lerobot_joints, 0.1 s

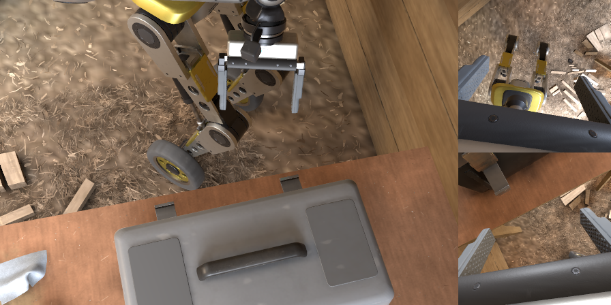R joints 0 133 20 133 -76 82 -70, 337 -343 181, 27 -44 -86, -86 -51 -1, 110. L joints 146 7 -102 72 144 -104 66, 342 -7 343, 0 0 -100, 0 -100 0, 110. Torso joints 387. Camera 590 -836 1139, -23 37 -90, 84 55 1
{"right_j1.pos": -0.5, "right_j2.pos": 133.0, "right_j3.pos": 19.9, "right_j4.pos": 132.6, "right_j5.pos": -76.5, "right_j6.pos": 82.4, "right_j7.pos": -69.8, "right_grip.pos": 100, "left_j1.pos": 146.3, "left_j2.pos": 7.1, "left_j3.pos": -101.8, "left_j4.pos": 72.1, "left_j5.pos": 144.4, "left_j6.pos": -104.0, "left_j7.pos": 66.0, "left_grip.pos": 100, "t1.pos": 387.3}

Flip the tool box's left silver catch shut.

{"right_j1.pos": -4.5, "right_j2.pos": 132.9, "right_j3.pos": 22.7, "right_j4.pos": 134.4, "right_j5.pos": -82.0, "right_j6.pos": 83.6, "right_j7.pos": -56.5, "right_grip.pos": 100, "left_j1.pos": 146.3, "left_j2.pos": 7.2, "left_j3.pos": -101.8, "left_j4.pos": 72.3, "left_j5.pos": 144.4, "left_j6.pos": -103.9, "left_j7.pos": 66.0, "left_grip.pos": 100, "t1.pos": 388.3}
